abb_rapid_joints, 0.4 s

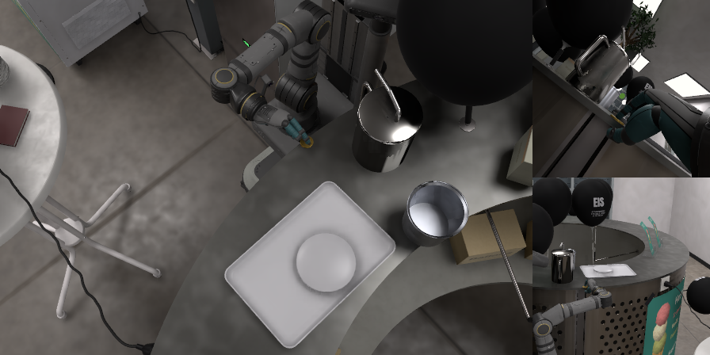R joints -11 -21 -2 102 89 91 -74, 247 240 1273, -20 77 -60, 0 61 79, 11, tips 13 22 105, 13 56 106, 5 37 63. Torso joints 441. Camera 578 606 2329, -19 -31 -93, -76 64 -6
MoveAbsJ [-10.8,-20.9,-2.3,101.8,89.1,90.7,-73.5], vmax, fine, tool0;
g_MoveTo 11.0;
Set_thumb [13.3,22.5,104.7];
Set_index [13.0,55.6,105.6];
Set_middle [5.1,36.6,62.6];
Set_torso [440.6];

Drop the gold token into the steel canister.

MoveAbsJ [-10.8,-20.9,-2.5,101.4,88.9,91.1,-73.2], vmax, fine, tool0;
g_MoveTo 0.4;
Set_thumb [13.4,28.7,102.7];
Set_index [14.2,47.1,103.5];
Set_middle [5.1,36.6,57.9];
